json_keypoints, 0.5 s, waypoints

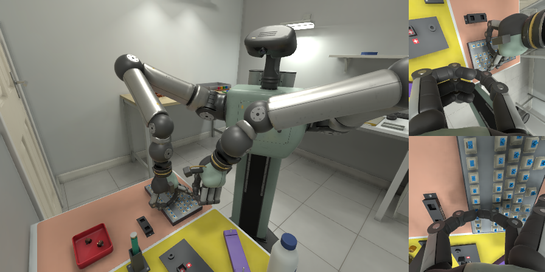R 390 -291 27, -1 1 -100, -85 52 1, 0, tips 0 -9 129, 23 104 128, 0 7 132, -23 104 128. L 410 -164 151, -11 -48 -87, -70 -58 41, 0, tips 0 -1 145, 23 -11 108, 0 -12 108, -23 -11 108. Base. Camera 846 9 540, -87 -30 -39, -34 94 2
{"right": {"points": [390.8, -292.5, 147.1, 398.2, -296.2, 26.9, 381.2, -285.7, 27.2], "thumb": [0.0, -9.2, 129.0], "index": [23.0, 104.1, 127.8], "middle": [0.0, 7.1, 131.8], "ring": [-23.0, 103.5, 127.8]}, "left": {"points": [423.1, -106.2, 254.8, 403.0, -169.9, 154.6, 417.0, -158.2, 146.4], "thumb": [0.0, -0.6, 144.9], "index": [23.0, -10.9, 108.5], "middle": [0.0, -11.6, 108.0], "ring": [-23.0, -11.3, 108.4]}, "base": [0.0, 0.0, 0.000]}

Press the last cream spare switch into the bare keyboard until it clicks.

{"right": {"points": [391.0, -292.7, 146.7, 407.5, -302.0, 26.4, 372.0, -280.2, 27.1], "thumb": [0.0, -22.5, 129.1], "index": [23.0, 103.1, 128.8], "middle": [0.0, 19.6, 130.8], "ring": [-23.0, 102.5, 128.8]}, "left": {"points": [422.8, -106.3, 254.1, 403.5, -170.3, 153.9, 417.5, -158.6, 145.7], "thumb": [0.0, -0.7, 144.8], "index": [23.0, -10.7, 107.9], "middle": [0.0, -11.4, 107.9], "ring": [-23.0, -12.0, 108.2]}, "base": [-0.3, 0.2, 0.000]}
